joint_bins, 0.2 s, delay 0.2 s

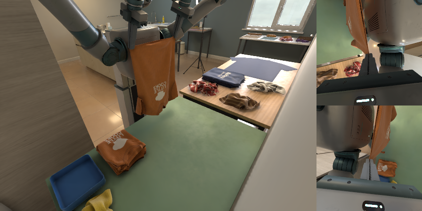R joints 164 39 -117 133 -13 84 160, 212 -171 536, -34 0 -94, 94 0 -34, 2. L joints 136 43 -83 134 161 -91 5, 210 173 536, -34 0 -94, -94 -1 34, 3. Torso joints 738. Base. Camera 841 -615 699, -59 57 -57, 71 70 -4

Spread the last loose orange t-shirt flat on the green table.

128 128 128 128 128 128 128 0 128 128 128 128 128 128 128 0 128 128 128 128
